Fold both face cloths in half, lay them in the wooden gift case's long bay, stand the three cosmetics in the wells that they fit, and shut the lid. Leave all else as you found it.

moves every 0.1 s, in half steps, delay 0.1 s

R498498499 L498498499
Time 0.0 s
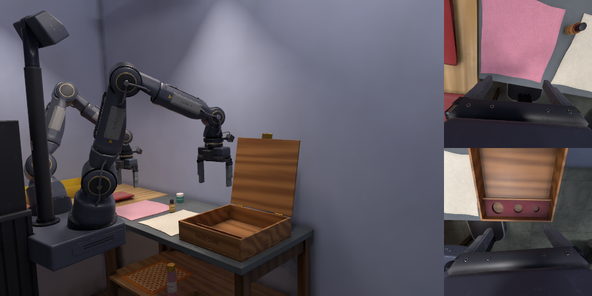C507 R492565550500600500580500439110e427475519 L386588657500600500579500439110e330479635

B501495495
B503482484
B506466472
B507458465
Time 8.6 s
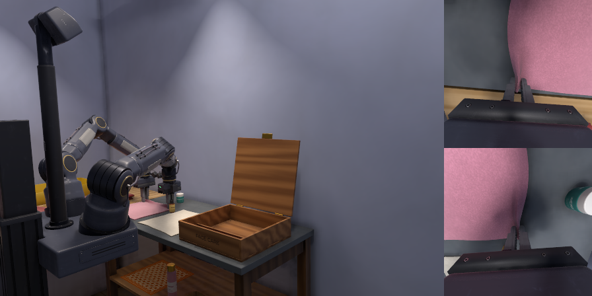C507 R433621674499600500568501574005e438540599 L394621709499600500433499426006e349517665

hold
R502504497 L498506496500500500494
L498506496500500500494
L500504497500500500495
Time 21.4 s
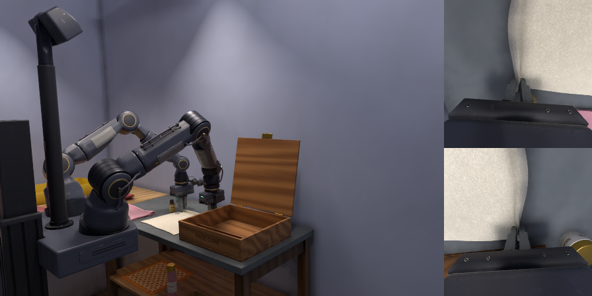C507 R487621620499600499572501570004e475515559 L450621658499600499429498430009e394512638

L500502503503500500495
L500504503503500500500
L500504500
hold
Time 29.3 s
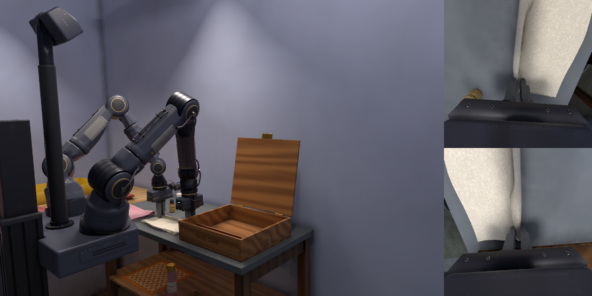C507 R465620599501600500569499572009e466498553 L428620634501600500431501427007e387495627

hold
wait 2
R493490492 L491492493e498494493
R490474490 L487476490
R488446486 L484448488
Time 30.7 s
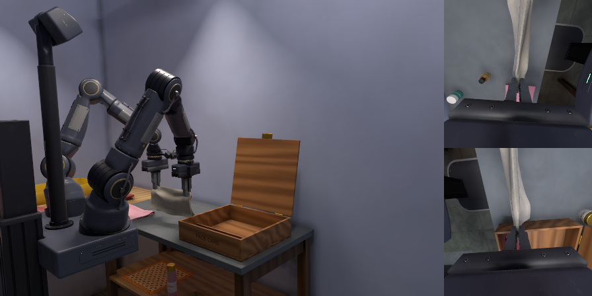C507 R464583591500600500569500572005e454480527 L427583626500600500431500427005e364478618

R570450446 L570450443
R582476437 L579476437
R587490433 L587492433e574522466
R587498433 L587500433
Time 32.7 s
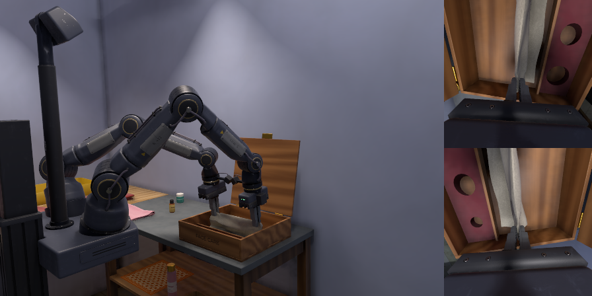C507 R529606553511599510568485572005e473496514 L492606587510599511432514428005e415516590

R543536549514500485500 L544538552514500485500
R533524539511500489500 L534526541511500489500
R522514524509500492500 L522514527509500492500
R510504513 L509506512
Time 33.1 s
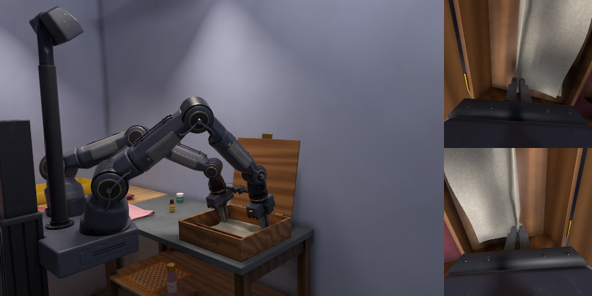C507 R538614562519596519566473570005e480504518 L501614597518596520434527430005e418526590

L501500506
hold
hold
hold
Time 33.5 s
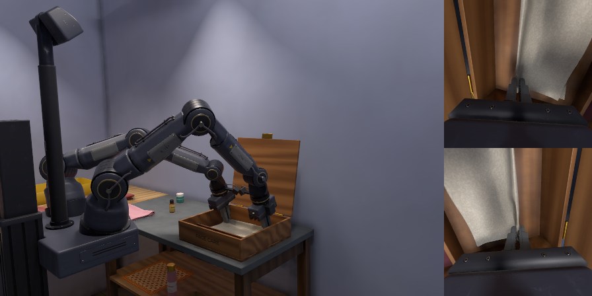C507 R540615564521595521566470569005e481505518 L503615599520595522434530431005e419528590

hold
hold
L494498501
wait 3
R498498499500500500520 L497498500500500500520
hold
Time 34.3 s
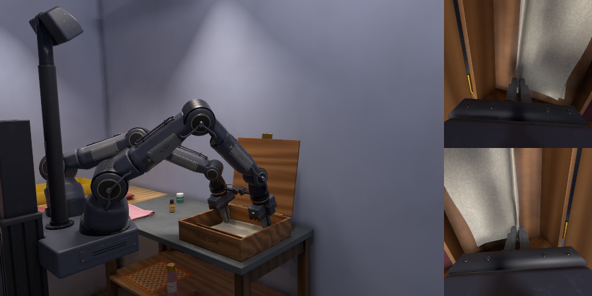C507 R540615564521595521566470569005e481505518 L503615599520595522434530431005e419527590

hold
hold
R497498500 L497498500
hold
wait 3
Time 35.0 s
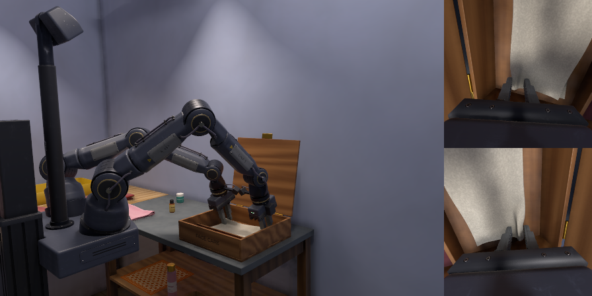C507 R540615564521595521566470569025e481505518 L503615599520595522434530431025e419527590

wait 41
R497496500 L497496500
R497486500 L497486500
R496470499 L497470498
R492442497502500501500 L496442495
R489418494498500503500 L492418494496502502500
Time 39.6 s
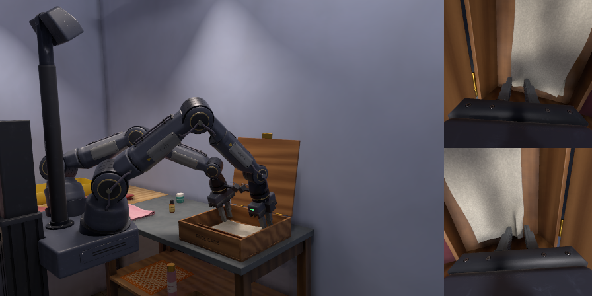C507 R540611564521596521566470569025e480504517 L503611599520595522434530431025e418526590

R479404491490500510500 L478404493488500509500
R463404499485500516503 L461404498483500515503
R440434522487500513500 L438434521486500512500
R420468547491500508504 L419468546491500508504
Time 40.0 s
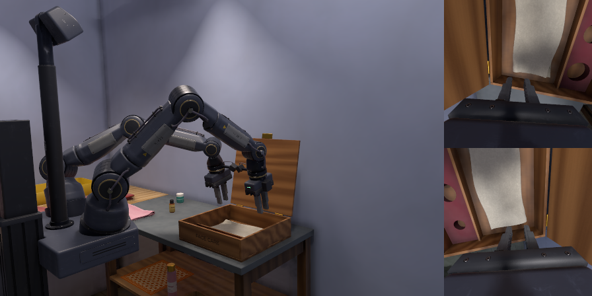C507 R534592563513598515568480571025e472495516 L497592598514598514432520429025e414516593

R409490561494498505500 L408490563495498506500e448430544
R411496565495498504500 L409496566496498505504e448438541
R410498567 L407498567
R410498567498500503504 L409498569498500503500
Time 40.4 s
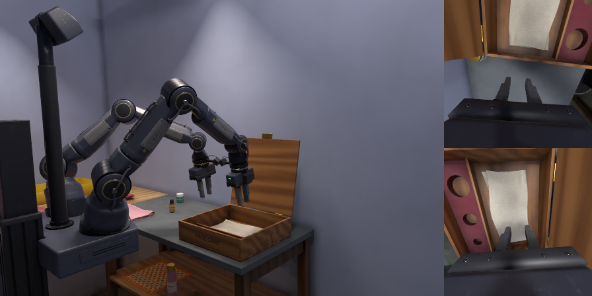C507 R516590576510599510568486572029e466489521 L479590611510599510432515428031e403500602

R410500567498500503500 L409500569498500503500
R409500569498500503500 L407500567498500503504
R410500567498498503500 L410500564498498503500
R407498567498498503504 L407498567496498505500
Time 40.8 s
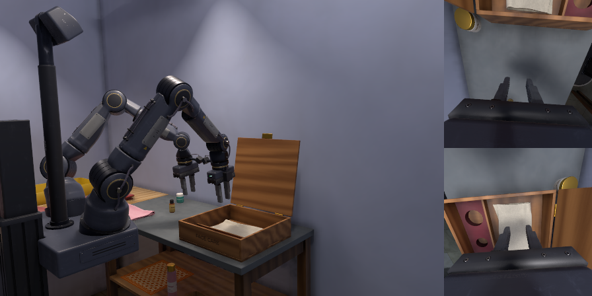C507 R497590591508599509568488572033e463486529 L460590626509599509432512428035e391490612

R410498567498500503500 L410498567
R410500567498500503500 L409498566498500503504
R410500567498498503500 L409500566496500502500
R411498565498498503503 L410500567496500502500
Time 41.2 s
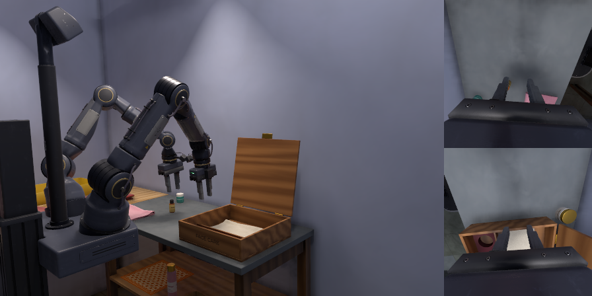C507 R479591605506600506568491573037e459486539 L441590640506600506432509427039e378485621

R409498569498500503500 L407500567498498503500
R413498567498500503500 L409498566498498503504
R410500567498498503500 L407498567496498505500e450494522
R411500565498498503504 L411500565
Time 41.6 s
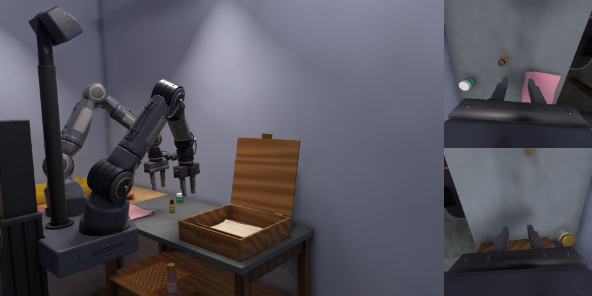C507 R460591620504600504567494574040e454487551 L422591655505600504433506426043e365482628

R411500565498500503500 L411500565498500503500
R410498567498500503500 L407500567498500503503
R411502565 L410502567498500503500
R415508563499498502503 L413506564498500503500
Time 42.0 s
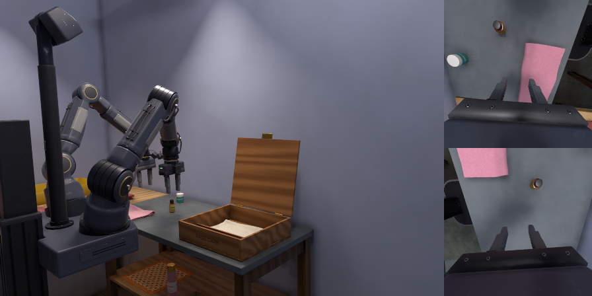C507 R441591634502600502567497574044e448491564 L403591669503600501433503426046e354482632

R418522563498498503500 L417520562
R426536556 L424536555500498503500
R436552547 L436552547500498503500
R445562538 L447560540
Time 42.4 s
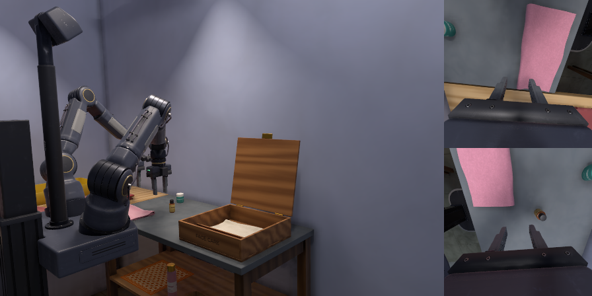C507 R425597647500600500566500575047e439499578 L386597682501600500433501426046e347484638

R458568531 L457568530
R466568524 L464568523500500500500
R475554516 L475554516
R485532509 L485532509
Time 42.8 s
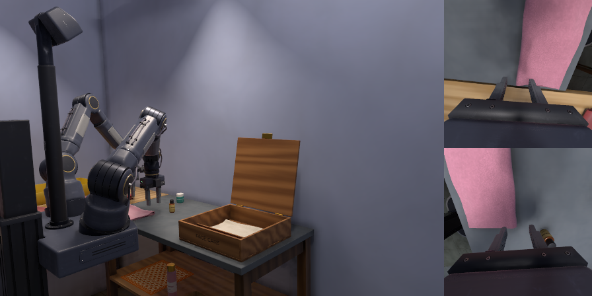C507 R416611654500600500567500575047e433509589 L377611689501600499433500425046e348491647

R495514504 L493512502
L498502499
hold
hold
hold
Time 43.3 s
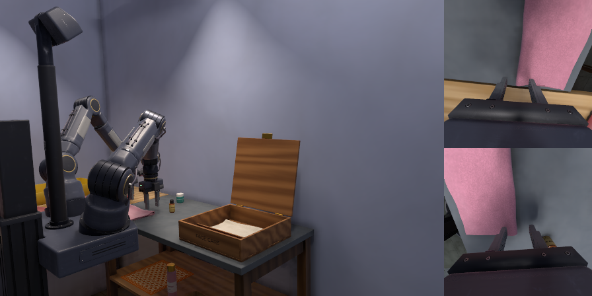C507 R415614655500600501566499575047e431512591 L376614690501600500433500425046e348494649

hold
R502498497 L504498495
hold
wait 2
R490512487499502502500 L497512488502502501500
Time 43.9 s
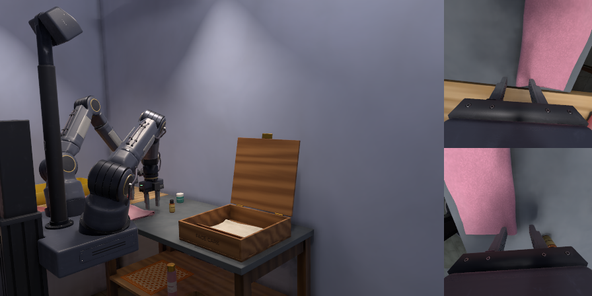C507 R415614655500600501566499575047e432512591 L376614689501600500433500425046e348494649

R483526479499504502500 L495524481500504503500
R487530485 L495528486
R495524494500500500460 L498524493500502500460
R495516491500500500460 L493516492500500500460
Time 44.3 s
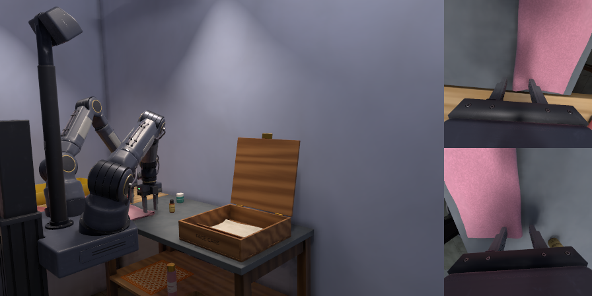C507 R413618653500600500568500573047e431513592 L376618687499600500432499427046e350495650

R491506488500500500460 L491504488500500500460
R488500483 L487500485
R487500485500500500460 L487500485501500498460
R490502487500500500490 L490500487
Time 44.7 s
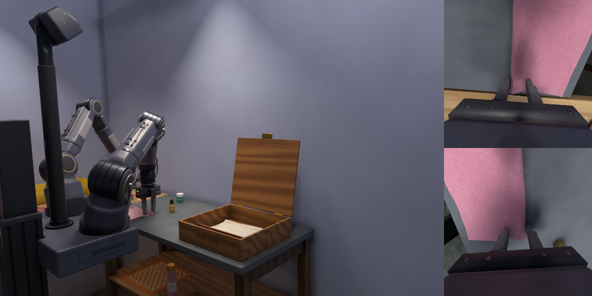C507 R411620651499600499568501574029e430513592 L374620685499600500432499427026e349496651

R489504484500500500492 L493500489
L493500492
R497506490498500499495 L495500494
R499504494498500499494
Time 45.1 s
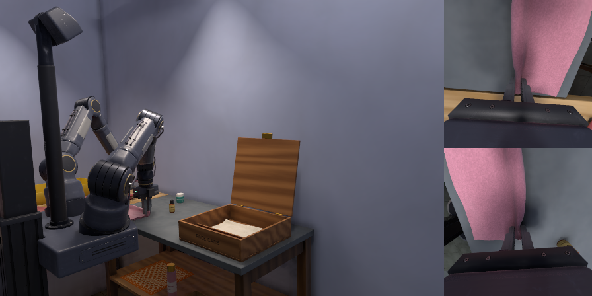C507 R409620649499600500568500573012e429512591 L372620684500600500432500427011e348495650

hold
hold
hold
R499504494499500502495
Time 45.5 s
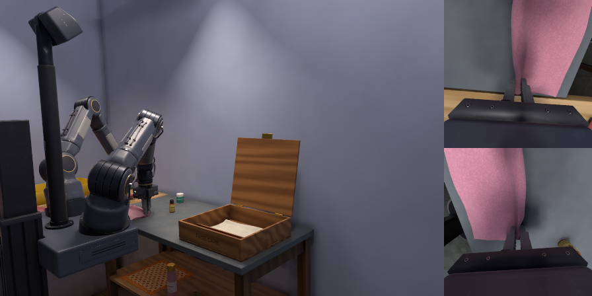C507 R409620649500600500568500573009e429512591 L372620684500600500432501427011e348495650

hold
hold
R498492493 L495488494
R495476491 L492472491
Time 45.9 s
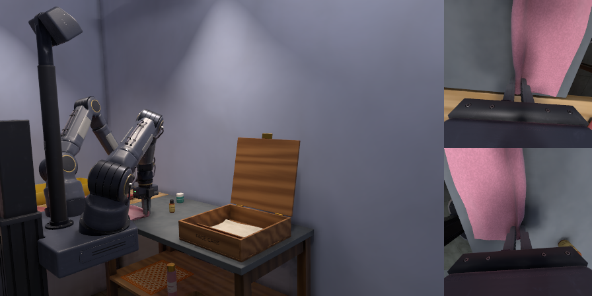C507 R409620649499600500568501573008e429512591 L372620684500600500432501427011e348495650

R490446487 L487444487e484466465
R489420481 L486420482
R495404474 L494404475
R504400465 L505400468
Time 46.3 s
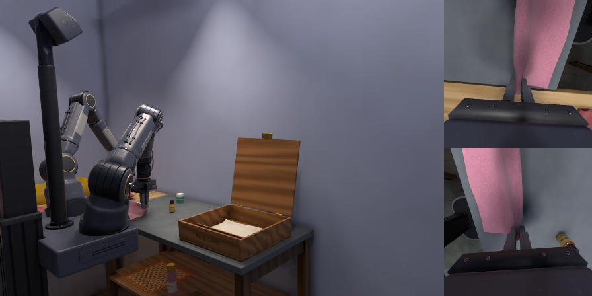C507 R407610647499600500568501573007e429505587 L370610681500600500432500427011e344488643

R524402456 L526402457499500502500
R546414447500502500500 L545412449
R557420443 L557416443499502502500
R559424440498502499500 L561420441
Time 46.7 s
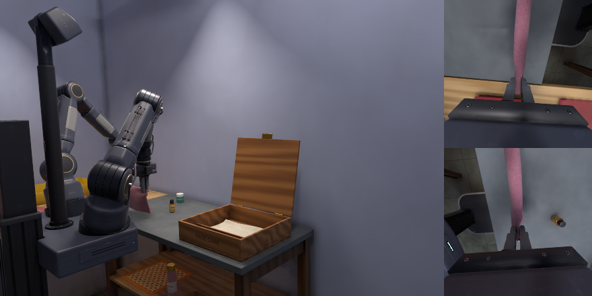C507 R412590638499600500568500573007e433492574 L375590673500600500432500427011e337478629

R563430438 L565428439
R569440437 L571440438
R576456435 L579454434
R583470433 L586468432
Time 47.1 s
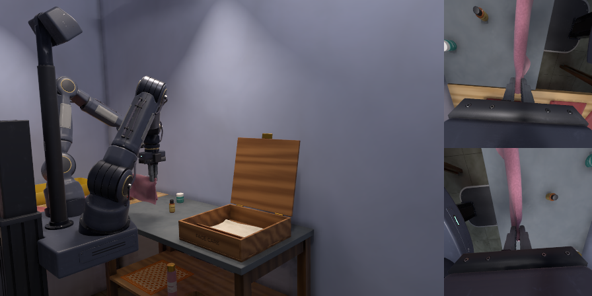C507 R425575626500600500569500572007e440483557 L388576661500600500431500427011e335475622

R590484430 L591482431499502502500
R594494431 L594492431
R590498433 L591498431500500500500
R590498433 L591500431
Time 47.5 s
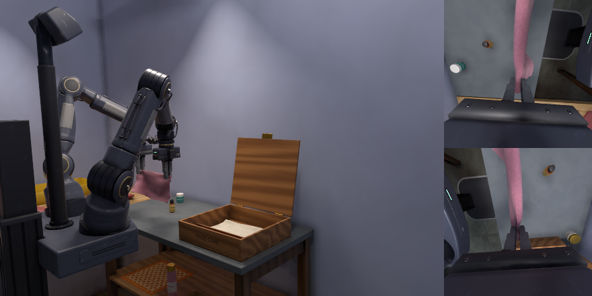C507 R444571612499600500569500572007e446479541 L407571647499600499431499428011e343475622

R590498433 L590500433
R594500431 L594500431
R593500433 L594500431
R590500433 L593500433
